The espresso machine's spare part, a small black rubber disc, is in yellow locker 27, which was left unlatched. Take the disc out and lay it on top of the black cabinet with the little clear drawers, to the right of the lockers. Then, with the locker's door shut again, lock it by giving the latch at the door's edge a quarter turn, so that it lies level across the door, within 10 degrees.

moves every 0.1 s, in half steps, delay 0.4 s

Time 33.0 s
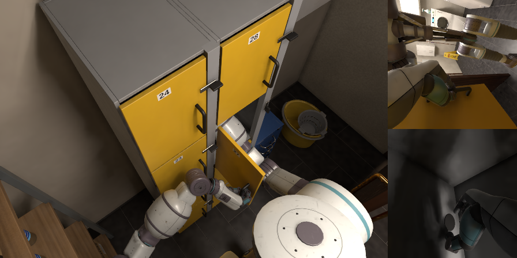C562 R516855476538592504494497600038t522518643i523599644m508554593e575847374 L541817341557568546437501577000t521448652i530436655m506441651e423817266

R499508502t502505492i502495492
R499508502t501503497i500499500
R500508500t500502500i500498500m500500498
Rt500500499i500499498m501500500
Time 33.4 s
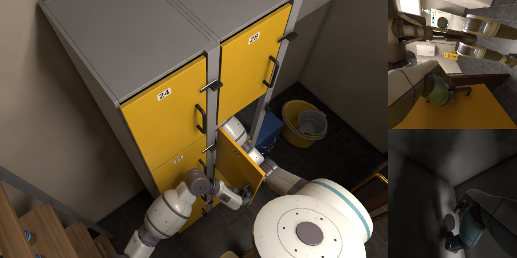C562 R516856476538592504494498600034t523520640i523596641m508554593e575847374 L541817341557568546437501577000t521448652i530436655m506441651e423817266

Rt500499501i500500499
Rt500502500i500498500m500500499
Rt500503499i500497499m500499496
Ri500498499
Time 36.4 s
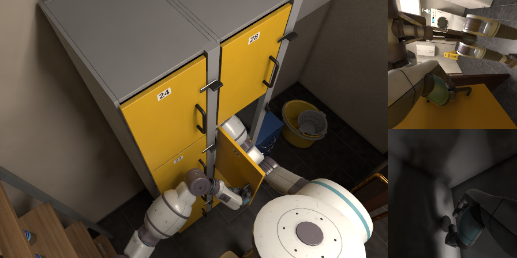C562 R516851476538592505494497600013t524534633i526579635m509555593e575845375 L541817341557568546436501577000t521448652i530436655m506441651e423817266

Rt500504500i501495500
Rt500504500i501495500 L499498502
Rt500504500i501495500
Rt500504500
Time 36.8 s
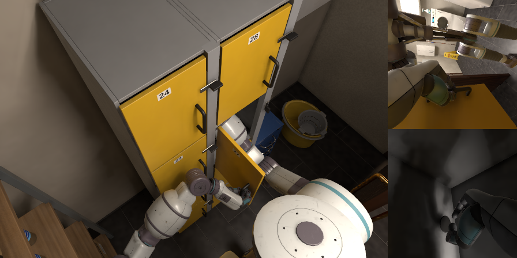C562 R516850476538592505494497600006t524538633i527573635m509555593e574845376 L541817341557567547436501577000t520448652i530436655m506441651e423817265

Rt500501500i499506500
R500502500t500496500i498511500
Rt500492500i498513500
R502504499t500489502i498512500
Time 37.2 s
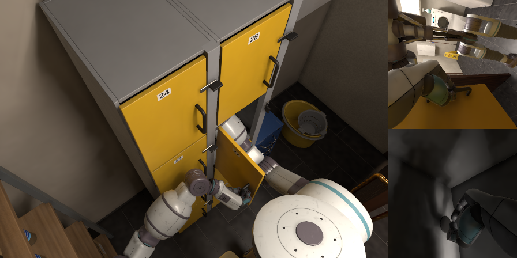C562 R516851476538592505494497600000t524542633i528567635m509555593e574845376 L541817341557567547436501577000t520448652i530436655m506441651e423817265

Rt500489502i499511500
R502504499t500489501i499511500
Rt500491499i499510500
R502504499t500494499
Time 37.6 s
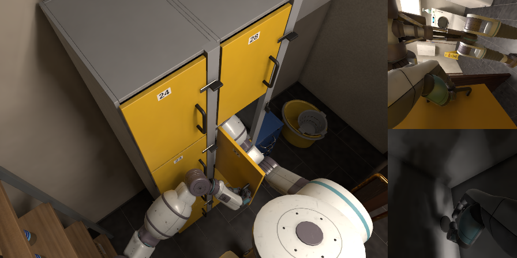C562 R516851476538592505494497600008t524538633i526578635m509555593e575846375 L541817341557567547436501577000t520448652i530436655m506441651e423817265

R502504501502500501500
R502504501
R502504499
hold
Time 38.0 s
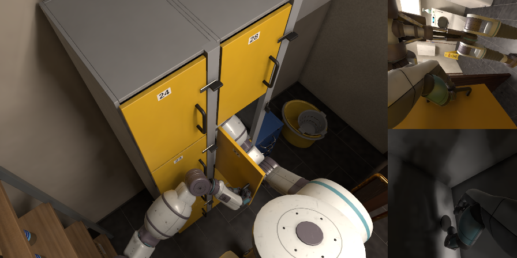C562 R516851476538592505494497600027t524525634i525592635m509555593e575846375 L541817341557567547436501577000t520448652i530436655m506441651e423817265

R501506498
R500508500
R500514500
R500516500
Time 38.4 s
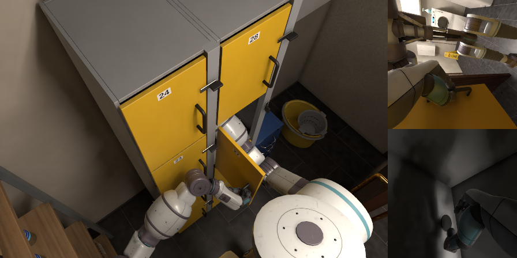C562 R517852476538592505494496600030t524524634i525593635m509555593e576846375 L541817341557567547436501577000t520448652i530436655m506441651e423817265

R500516500
R499514502
R499512502
R500510500
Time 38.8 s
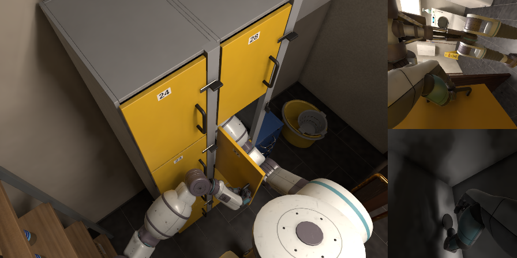C562 R517854475538592505494497600030t524524634i525593635m509555593e576847374 L541817341557567547436501577000t520448652i530436655m506441651e423817265

R500510500
R500508500
R500506500
hold
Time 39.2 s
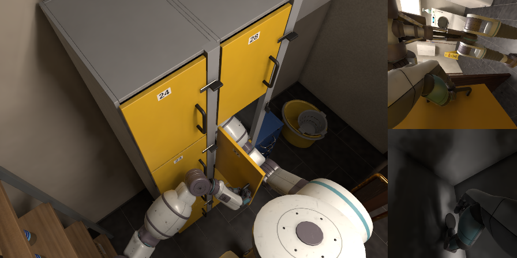C562 R517857475538592505494497600030t524524634i525593635m509555593e576848373 L541817341557567547436501577000t520448652i530436655m506441651e423817265

hold
Rt500503500i500496500
Rt501504500i501494500
Rt501504500
Rt501504500i501495500
Rt501500500i500499499
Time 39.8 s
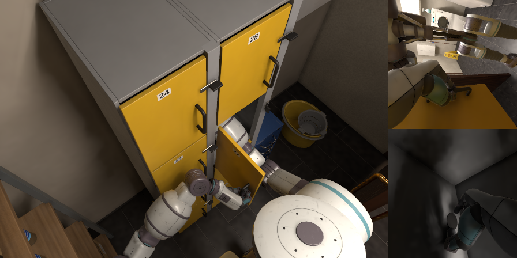C562 R517858475538593505494497600030t523524633i525593635m509555593e576848373 L541817341557567547436501577000t520448652i530436655m506441651e423817265

Rt501503499i500497498m500499497
Ri500496498m500499496
Rm500499496
Rm500500496
Rm500500496
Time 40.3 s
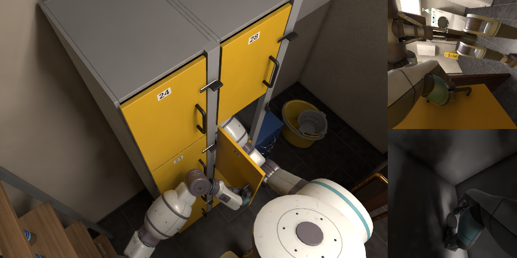C562 R517858475538593505494497600025t524526633i525589635m509555593e577848373 L541817341557567547436501577000t520448652i530436655m506441651e423817265

Rm500500496
Rm500500496
hold
Rm500501497
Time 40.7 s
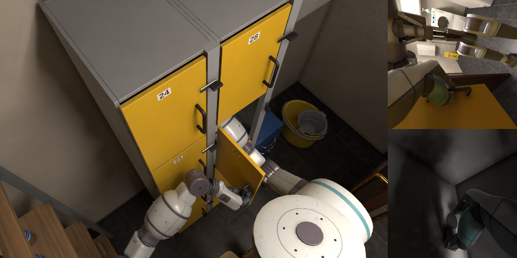C562 R517858475538593505494497600024t524527633i525589635m509554588e577848373 L541817341557567547436501577000t520448652i530436655m506441651e423817265

hold
hold
R502500501
R502496501
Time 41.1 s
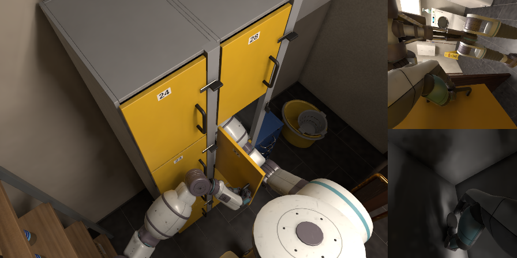C562 R517858475538593505494497600025t524527633i525589635m509555582e577848373 L541817341557567547436501577000t520448652i530436655m506441651e423817265

R499492502
R499488502
R500486500
R500484500
R500482500
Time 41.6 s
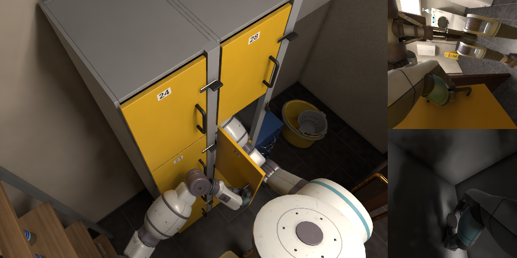C562 R517857475538593505494497600025t524527633i525589635m509555581e577848373 L541817341557567547436501577000t520448652i530436655m506441651e423817265

R500480500
R500480500
R499484502
hold
